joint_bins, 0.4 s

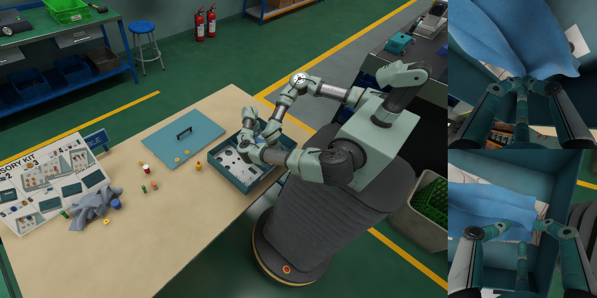R joints 87 -6 -125 98 -120 95 94, 365 -22 69, 0 -41 -91, -95 28 -12, 44, tips 0 -30 147, 26 15 147, -26 15 147. L joints 58 7 -73 67 -134 83 104, 540 -64 45, 0 -37 -93, 25 90 -36, 0, tips 0 10 148, 6 -5 148, -5 -4 148. Torso joints 455. Base. Camera 18 794 1062, 42 -48 -77, -70 -71 5

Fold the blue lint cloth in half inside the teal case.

128 128 128 128 128 128 128 80 128 128 128 128 128 128 128 128 128 146 115 112 119 121 149 130 10 128 128 128 128 128 128 128 128 128 128 128 128 128
